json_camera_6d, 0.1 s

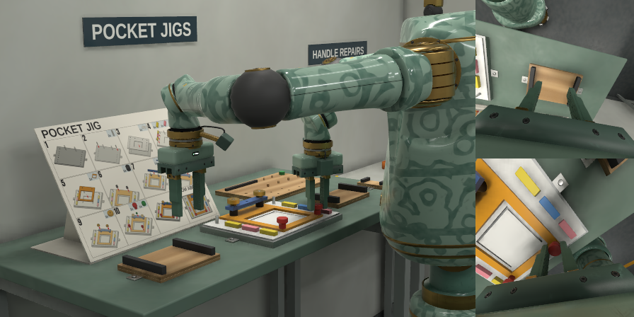R 187 107 1708, 1 98 19, 92 -9 38, 23. L -96 93 1399, 2 98 19, -63 16 -76, 50. Base. Camera 479, -2 -98 -19
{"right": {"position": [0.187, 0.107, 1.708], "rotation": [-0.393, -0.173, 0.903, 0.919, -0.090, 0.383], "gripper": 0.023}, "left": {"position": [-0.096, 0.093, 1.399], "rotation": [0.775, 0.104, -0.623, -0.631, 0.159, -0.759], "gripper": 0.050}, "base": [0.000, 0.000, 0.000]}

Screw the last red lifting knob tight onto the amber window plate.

{"right": {"position": [0.187, 0.107, 1.707], "rotation": [0.119, -0.191, 0.974, 0.993, 0.006, -0.120], "gripper": 0.000}, "left": {"position": [-0.095, 0.093, 1.399], "rotation": [0.775, 0.104, -0.623, -0.631, 0.159, -0.759], "gripper": 0.050}, "base": [0.000, 0.000, 0.000]}
